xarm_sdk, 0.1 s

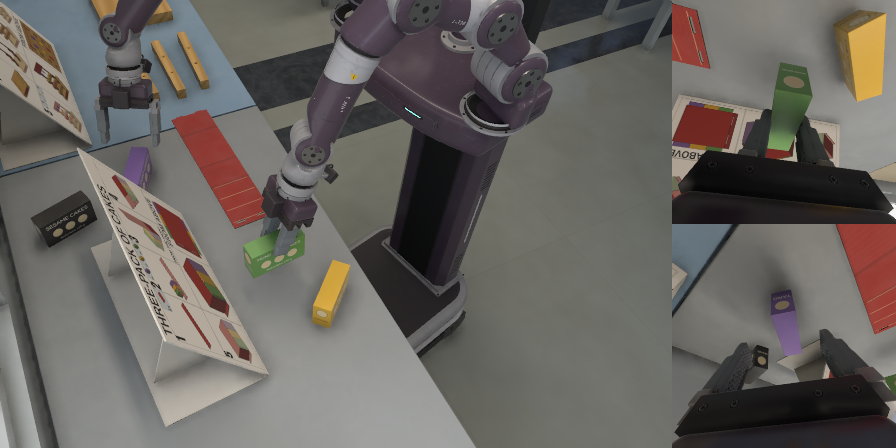R 571 -326 961, 25 27 -93, -75 67 -1, 94. L 508 87 979, 32 -4 -95, 15 99 1, 36. Base. Camera 917 642 1888, -45 -44 -78, -75 66 6
right.set_servo_cartesian([571.1, -326.1, 961.0, -179.4, 21.8, -131.6])
right.set_gripper_position(850)
left.set_servo_cartesian([507.6, 86.7, 979.0, 179.4, 18.6, 171.4])
left.set_gripper_position(321)
base.move(0.0, 0.0, 0.0)

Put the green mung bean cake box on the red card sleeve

right.set_servo_cartesian([570.7, -326.1, 961.2, -179.4, 21.8, -131.6])
left.set_servo_cartesian([489.3, 37.0, 966.4, 179.8, 18.9, 170.9])
left.set_gripper_position(298)
base.move(0.1, -0.2, 0.0)
